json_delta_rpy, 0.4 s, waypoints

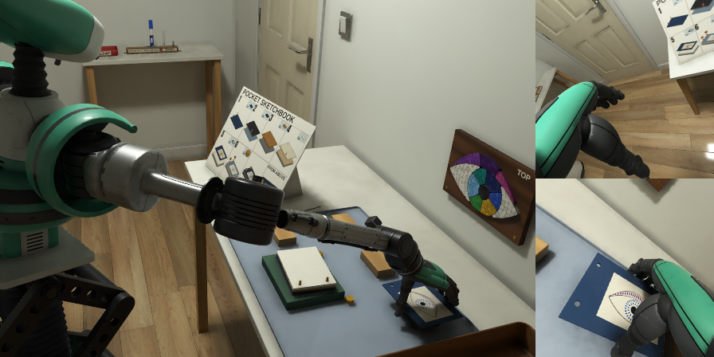R 546 -635 41, 5 1 -100, 88 -47 4, 96, tips 0 -11 121, 23 107 121, 3 106 122, -15 108 118, -29 105 102. L 384 457 386, 0 0 -100, -100 0 0, 96, tips 15 12 123, 21 -106 124, 4 -106 125, -13 -107 122, -28 -104 102. Base. Camera -329 -978 771, 66 60 -45, 69 -72 3

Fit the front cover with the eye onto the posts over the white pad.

{"right": {"position": {"x": -6.5, "y": 21.4, "z": 50.0}, "rotation": {"roll": 0.4, "pitch": 0.0, "yaw": -10.3}, "grip": 0.91, "thumb": {"thumb_x": 0.0, "thumb_y": 12.3, "thumb_z": 3.0}, "index": {"index_x": -0.4, "index_y": -5.2, "index_z": 1.5}, "middle": {"middle_x": 0.1, "middle_y": -3.8, "middle_z": 0.0}, "ring": {"ring_x": 0.3, "ring_y": -4.6, "ring_z": 1.2}, "little": {"little_x": -0.7, "little_y": 3.0, "little_z": -2.2}}, "left": {"position": {"x": -1.2, "y": 0.0, "z": 0.6}, "rotation": {"roll": 0.0, "pitch": 0.1, "yaw": 0.0}}, "base": {"forward": -0.1, "left": -0.1, "turn_left": 0.0}}
